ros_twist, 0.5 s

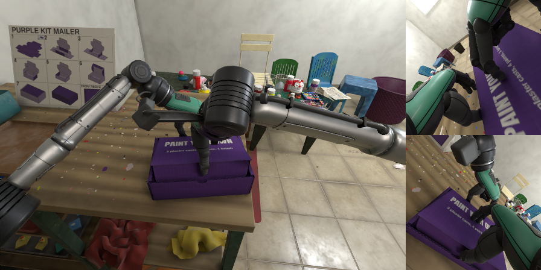R 496 -9 903, 2 1 -100, 99 12 2, 70, tips 16 5 125, 24 89 125, 7 91 125, -10 40 59, -21 40 53. L 615 4 862, 2 -13 -99, -17 98 -14, 42, tips 17 -18 125, 23 -75 126, 6 -75 125, -10 -41 66, -22 -40 59. Base. Head -2 26. Camera 197 -2 1206, 77 -3 -64, -3 -100 1

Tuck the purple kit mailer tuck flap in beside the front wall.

right_twist: {linear: {x: -0.018, y: -0.002, z: -0.014}, angular: {x: 0.00, y: 0.10, z: 0.00}}
right_gripper: {position: 0.055}
right_thumb: {thumb_x: 0.001, thumb_y: -0.015, thumb_z: 0.000}
right_index: {index_x: 0.000, index_y: 0.006, index_z: -0.001}
right_middle: {middle_x: 0.001, middle_y: 0.007, middle_z: 0.000}
right_ring: {ring_x: -0.002, ring_y: 0.003, ring_z: -0.005}
right_little: {little_x: -0.001, little_y: 0.004, little_z: -0.004}
left_twist: {linear: {x: 0.001, y: 0.000, z: 0.000}, angular: {x: 0.00, y: 0.00, z: 0.00}}
left_gripper: {position: 0.042}
left_thumb: {thumb_x: -0.004, thumb_y: 0.002, thumb_z: 0.001}
left_index: {index_x: 0.000, index_y: 0.000, index_z: 0.000}
left_middle: {middle_x: 0.000, middle_y: 0.000, middle_z: 0.000}
left_ring: {ring_x: 0.000, ring_y: 0.000, ring_z: 0.000}
left_little: {little_x: 0.000, little_y: 0.000, little_z: 0.000}
cmd_vel: {linear: {x: 0.000, y: 0.000}, angular: {z: 0.000}}
head: {pan: 0.00, tilt: 0.00}
